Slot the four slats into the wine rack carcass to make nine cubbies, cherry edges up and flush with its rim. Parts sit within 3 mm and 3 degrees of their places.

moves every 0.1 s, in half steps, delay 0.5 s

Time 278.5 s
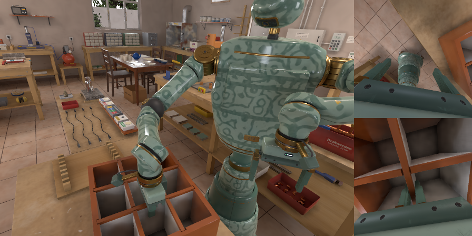C526 R485628345499600500456500590012e479575417 L570596347500600500405500530110e642529342

R500484503
R502464501
R502440501
R504420505
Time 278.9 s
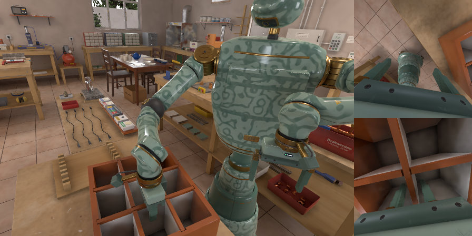C526 R485628345499600500456500590038e479575417 L570596347500600500405500530110e642529342

R512410511
R519410519
R527414524
R532424531
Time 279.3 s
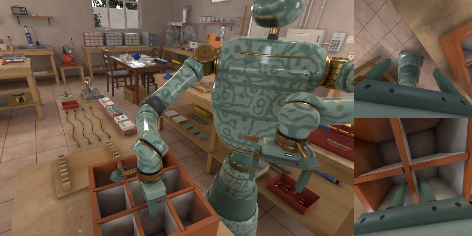C526 R485623345499600500456500590038e478574417 L570596347500600500405500530110e642529342

R527444527
R520466520
R512484511
hold
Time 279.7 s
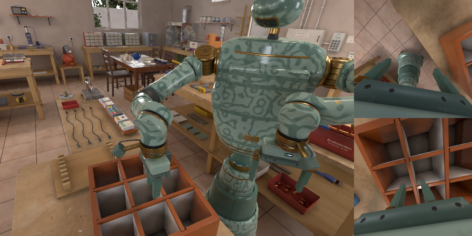C526 R489602348499600499456500590038e471562417 L570596347500600500405500530110e642529342

hold
hold
hold
hold
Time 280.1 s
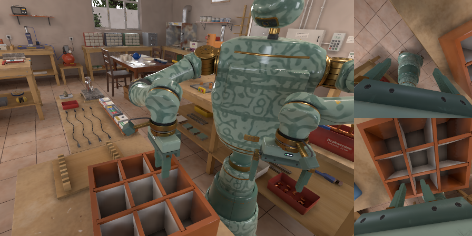C526 R493594353499600499456500590038e468557418 L570596347500600500405500530110e642529342

hold
hold
hold
hold
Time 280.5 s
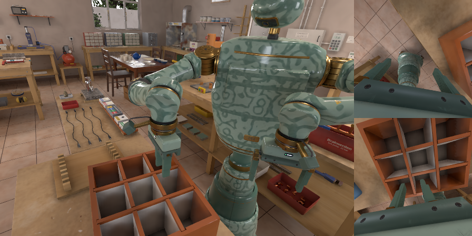C526 R493593353499600500456500590038e468556418 L570596347500600500405500530110e642529342

hold
hold
hold
hold
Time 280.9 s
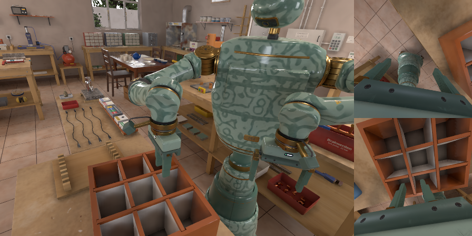C526 R493594353499600500456500590038e468556418 L570596347500600500405500530110e642529342

hold
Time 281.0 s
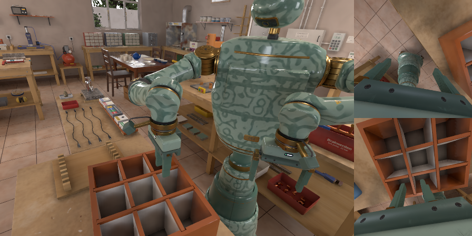C526 R493594353499600500456500590038e468556418 L570596347500600500405500530110e642529342

hold
R500498500
done
